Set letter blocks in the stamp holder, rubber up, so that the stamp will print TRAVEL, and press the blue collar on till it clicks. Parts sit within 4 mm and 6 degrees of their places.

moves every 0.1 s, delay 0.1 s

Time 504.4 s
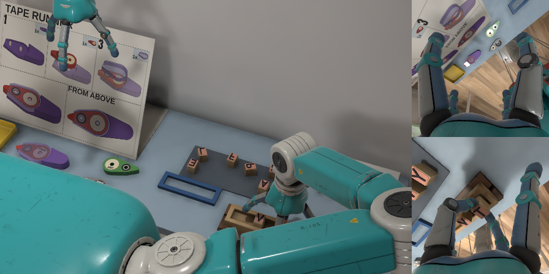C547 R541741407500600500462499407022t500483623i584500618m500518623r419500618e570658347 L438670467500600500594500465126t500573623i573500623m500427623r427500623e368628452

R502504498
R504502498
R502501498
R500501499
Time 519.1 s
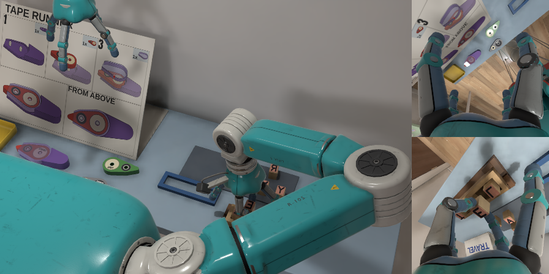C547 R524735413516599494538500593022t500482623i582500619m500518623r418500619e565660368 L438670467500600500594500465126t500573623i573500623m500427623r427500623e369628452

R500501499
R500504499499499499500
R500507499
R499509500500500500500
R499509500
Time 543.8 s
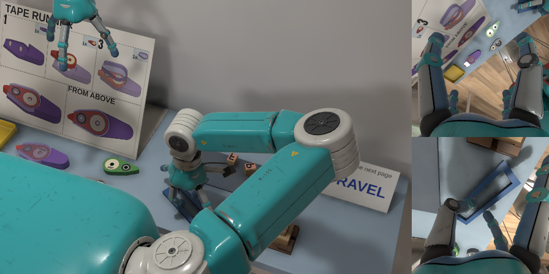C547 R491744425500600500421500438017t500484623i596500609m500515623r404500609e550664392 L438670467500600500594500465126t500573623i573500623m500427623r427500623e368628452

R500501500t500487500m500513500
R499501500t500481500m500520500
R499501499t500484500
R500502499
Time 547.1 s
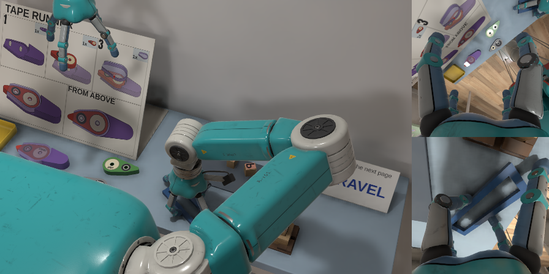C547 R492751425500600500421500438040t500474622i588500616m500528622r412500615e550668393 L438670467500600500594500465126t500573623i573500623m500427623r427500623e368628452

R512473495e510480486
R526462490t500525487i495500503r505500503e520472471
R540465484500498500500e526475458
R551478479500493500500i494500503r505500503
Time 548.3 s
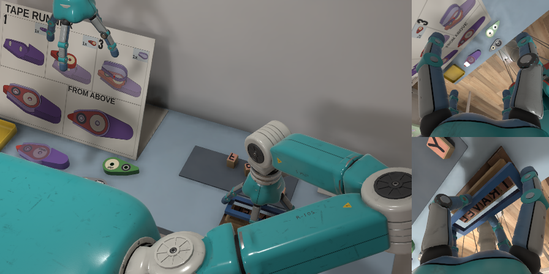C547 R530737411500600500463500407040t500474622i578500621m500528622r421500621e568657356 L438670467500600500594500465126t500573623i573500623m500427623r427500623e369628452

hold
hold
R499498499
R499499499
R499502500
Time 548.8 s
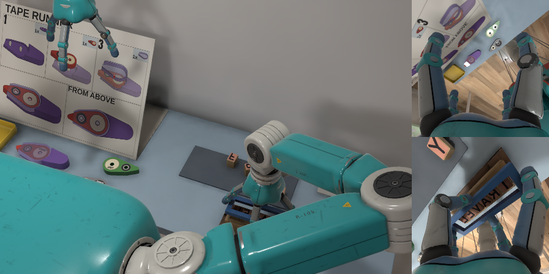C547 R530737411500600500463500407040t500474622i578500621m500528622r421500621e568657356 L438670467500600500594500465126t500573623i573500623m500427623r427500623e368628452

R500505500501500500500
R500505500
R500504499
R499504499
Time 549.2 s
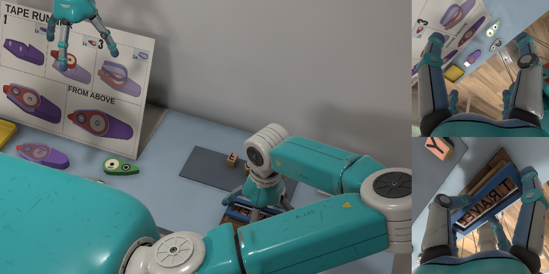C547 R530740411500600501463501407040t500474622i578500621m500528622r421500621e568658356 L438670467500600500594500465126t500573623i573500623m500427623r427500623e369628452

R500504499
R500504500e498499505
R500505500e499500504
R499504499
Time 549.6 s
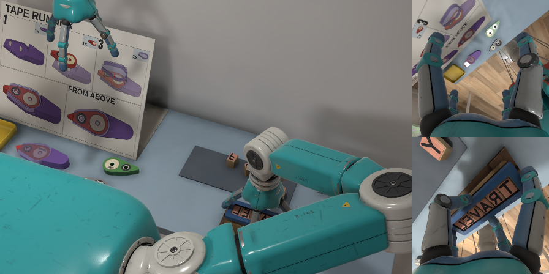C547 R530742411500600501463501407040t500474622i578500621m500528622r421500621e568659357 L438670467500600500594500465126t500573623i573500623m500427623r427500623e369628452

R500504499
R500504499
R500506499
R500508499
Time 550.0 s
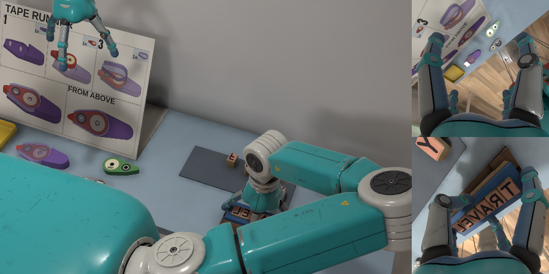C547 R530744411501600501463501407040t500474622i578500620m500527622r421500621e568660358 L438670467500600500594500465126t500573623i573500623m500427623r427500623e368628452

R500509499
R500510499
R500511499
hold
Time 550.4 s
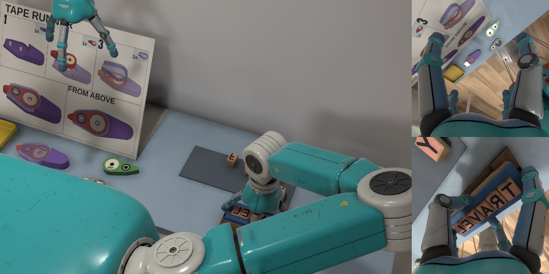C547 R530744412501600501463502407040t500474622i578500620m500528621r421500621e568660358 L438670467500600501594500465126t500573623i573500623m500427623r427500623e368628452

Ri497500502m500464481
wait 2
R500504498t500513495i498500501m500480493
R500499498t500499500i500500499m500499500
R500498499t500499500m500501500
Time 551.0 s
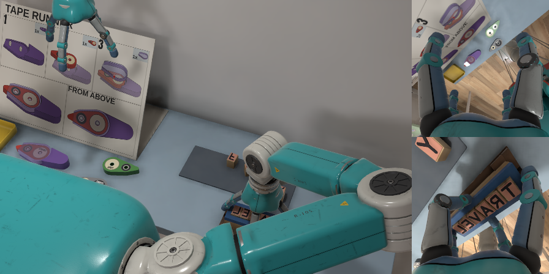C547 R530744412501600501463501407041t500474622i578500621m500528621r421500621e568660358 L438670467500600500594500465126t500573623i573500623m500427623r427500623e368628452

Rt500498500m500502500
R500498499t500497500m500503500
R500497499t500494500i505500498m500505500r495500497
R500491499t500493501i510500495m500506501r490500494
R499483499i513500492m500504501r487500491
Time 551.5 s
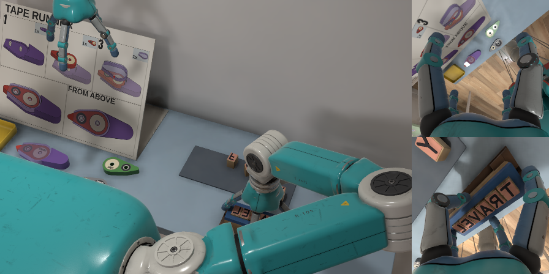C547 R530744411500600501463501407049t500469622i579500619m500532622r421500621e568660358 L438670467500600500594500465126t500573623i573500623m500427623r427500623e369628452

R499470499i511500492r488500491
R500459500i508500494
R500454500t500499500i505500496m500501500r494500495
R500455499i503500497e496481490
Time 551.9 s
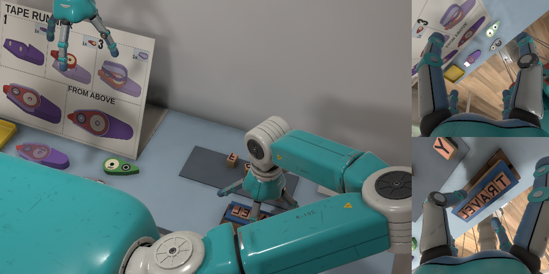C547 R530732411500600501463501407058t500464623i593500611m500536623r410500613e568655354 L438670467500600500594500465126t500573623i573500623m500427623r427500623e369628452

R499464499r495500496
R499476499
R500488499i501500500
Ri501500500
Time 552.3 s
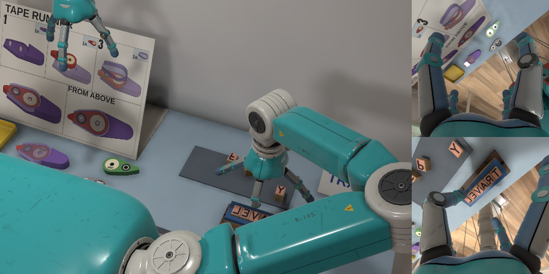C547 R530717411501600501463501407060t500463623i595500609m500537623r405500609e567649351 L438670467500600500594500465126t500573623i573500623m500427623r427500623e369628452

hold
hold
hold
hold
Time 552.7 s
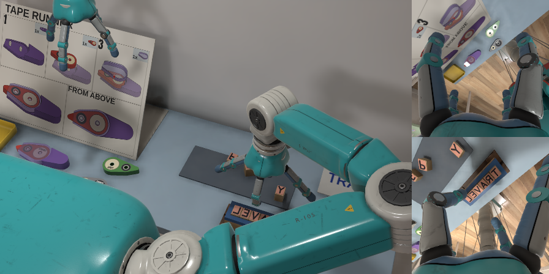C547 R530716411500600501463501407060t500463623i596500608m500537623r404500609e567648350 L438670467500600500594500465126t500573623i573500623m500427623r427500623e369628452

hold
hold
hold
hold
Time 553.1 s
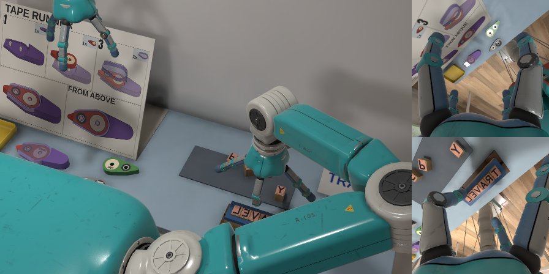C547 R530716411500600501463501407060t500463623i596500609m500537623r404500609e567649350 L438670467500600500594500465126t500573623i573500623m500427623r427500623e369628452

hold
hold
hold
hold
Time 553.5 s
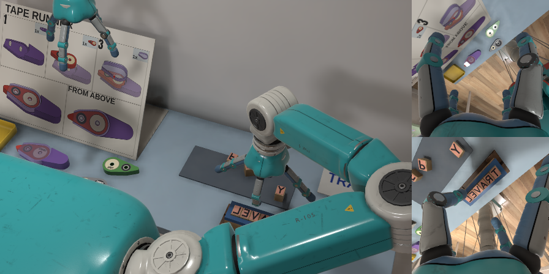C547 R530716411500600501463501407060t500463623i596500609m500537623r404500609e567649350 L438670467500600500594500465126t500573623i573500623m500427623r427500623e369628452

done
